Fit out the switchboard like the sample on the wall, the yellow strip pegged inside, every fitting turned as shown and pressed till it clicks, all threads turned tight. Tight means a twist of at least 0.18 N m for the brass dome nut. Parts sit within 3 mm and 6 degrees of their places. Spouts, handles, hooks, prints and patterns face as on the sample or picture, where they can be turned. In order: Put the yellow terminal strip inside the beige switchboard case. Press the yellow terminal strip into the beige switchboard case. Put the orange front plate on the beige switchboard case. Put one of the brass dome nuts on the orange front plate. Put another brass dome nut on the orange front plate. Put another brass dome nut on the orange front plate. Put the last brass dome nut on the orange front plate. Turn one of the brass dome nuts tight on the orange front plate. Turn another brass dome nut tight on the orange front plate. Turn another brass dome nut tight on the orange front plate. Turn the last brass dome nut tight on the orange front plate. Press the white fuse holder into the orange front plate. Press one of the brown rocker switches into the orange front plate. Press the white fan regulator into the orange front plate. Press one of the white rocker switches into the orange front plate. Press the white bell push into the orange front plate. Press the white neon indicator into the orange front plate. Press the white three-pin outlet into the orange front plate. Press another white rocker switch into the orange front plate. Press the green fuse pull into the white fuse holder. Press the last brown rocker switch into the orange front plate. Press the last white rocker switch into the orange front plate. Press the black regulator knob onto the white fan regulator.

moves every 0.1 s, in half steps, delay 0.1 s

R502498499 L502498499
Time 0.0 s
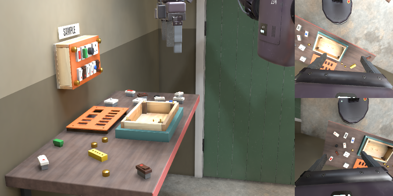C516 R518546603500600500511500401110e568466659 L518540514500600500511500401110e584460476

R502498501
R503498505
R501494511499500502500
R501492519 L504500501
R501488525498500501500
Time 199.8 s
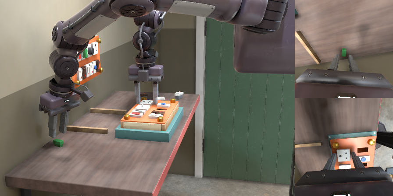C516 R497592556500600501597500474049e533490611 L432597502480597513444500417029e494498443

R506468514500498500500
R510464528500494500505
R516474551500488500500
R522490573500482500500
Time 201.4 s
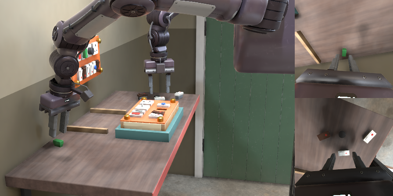C516 R509596602500600500599500513054e564495640 L432597502480597513444500417029e493498443

hold
hold
R501498496
hold
R501498496
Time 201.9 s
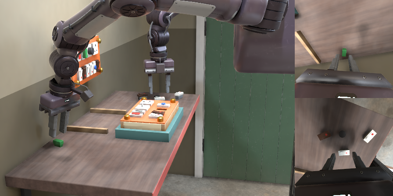C516 R509596602500600500599500513054e564494640 L432597502480597513444500417029e493498443

hold
hold
hold
R502504499
R504510499
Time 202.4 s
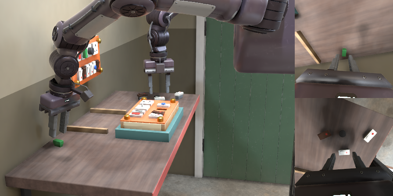C516 R509596601500600500599500513054e564494640 L432597502480597513444500417029e493498443

R504518499
R502524501
R502522501
R502514501
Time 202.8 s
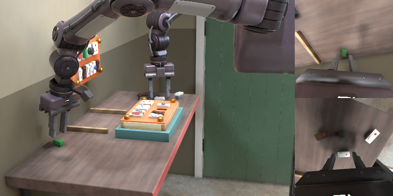C516 R509601602500600500599500513054e563496640 L432597502480597513444500417029e493498443

R502506499e496514501
Re498512501
hold
R502498499500500500460
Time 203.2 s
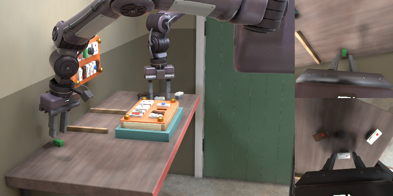C516 R509602602500600500599500513054e563498640 L432597502480597513444500417029e493498443

R502498499500500500460
R501498498502498501460
hold
R502498499500500500460
R502498501500502500490
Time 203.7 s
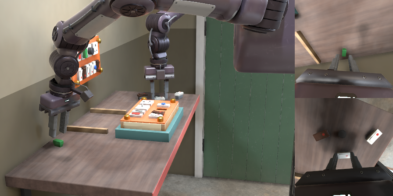C516 R509602601500600500599500514039e562498640 L432598502480597513444500417029e493498443

R502498501500500500490
R502498499500500500490
hold
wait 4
R502486486499502502500
